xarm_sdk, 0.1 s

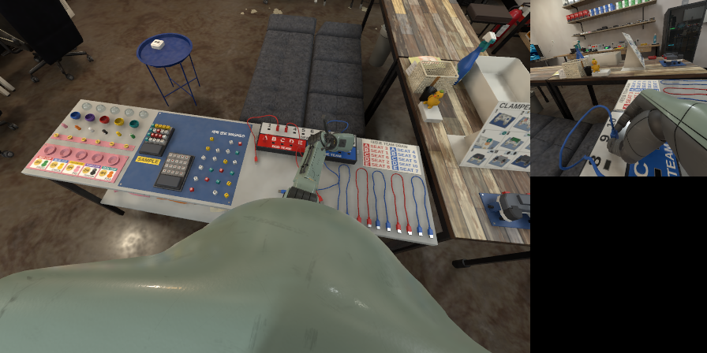R 813 -194 57, 67 2 -74, 4 -100 1, 6, tips 23 39 148, 22 74 150, 9 54 77, -13 51 68. Base. Camera 93 14 891, 45 11 -88, 23 -97 0
arm.set_servo_cartesian([813.4, -194.4, 56.8, 178.9, -42.2, 3.3])
arm.set_gripper_position(44)
arm.move_thumb(22.6, 38.6, 147.9)
arm.move_index(21.8, 73.6, 150.2)
arm.move_middle(8.6, 53.6, 76.7)
arm.move_ring(-13.3, 51.4, 68.0)
base.move(0.0, 0.0, 0.0)

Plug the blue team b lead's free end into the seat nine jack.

arm.set_servo_cartesian([815.1, -195.3, 74.4, 179.6, -42.0, 3.0])
arm.set_gripper_position(74)
arm.move_thumb(20.3, 35.2, 148.0)
arm.move_index(21.2, 76.1, 149.9)
arm.move_middle(7.6, 52.6, 84.2)
arm.move_ring(-13.3, 50.0, 73.5)
base.move(-0.2, 0.0, 0.0)
